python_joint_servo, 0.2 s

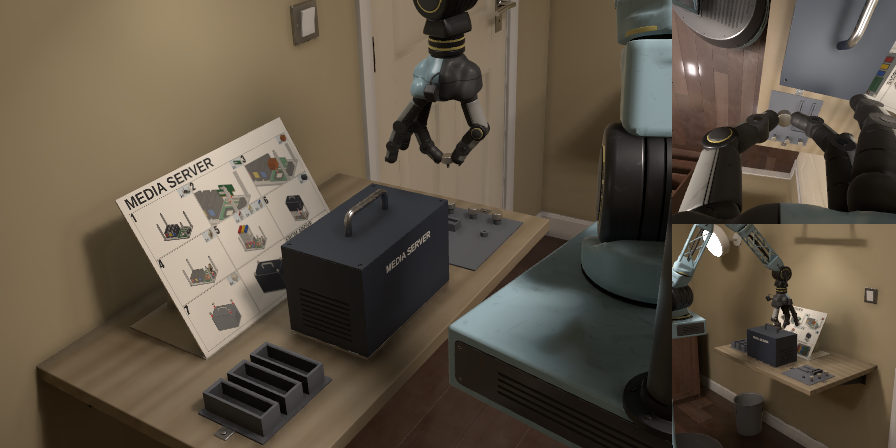R joints 59 26 40 120 -25 42 -23, 548 -236 253, 0 0 -100, 94 34 0, 14, tips 0 -19 174, 30 94 176, 0 18 178, -30 96 176. Torso joints 571. Base. Camera -271 776 796, 66 -59 -46, -70 -71 -8
arm.servo_j([1.037, 0.455, 0.703, 2.098, -0.436, 0.733, -0.396])
arm.gripper.move(0.014)
arm.move_thumb(0.000, -0.019, 0.174)
arm.move_index(0.030, 0.094, 0.176)
arm.move_middle(0.000, 0.018, 0.178)
arm.move_ring(-0.030, 0.096, 0.176)
torso.move(0.571)
base.move(0.000, 0.000, 0.000)

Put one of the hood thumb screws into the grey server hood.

arm.servo_j([0.999, 0.446, 0.709, 2.150, -0.448, 0.699, -0.357])
arm.gripper.move(0.000)
arm.move_thumb(0.000, 0.018, 0.153)
arm.move_middle(0.000, -0.038, 0.137)
arm.move_ring(-0.030, 0.097, 0.176)
torso.move(0.570)
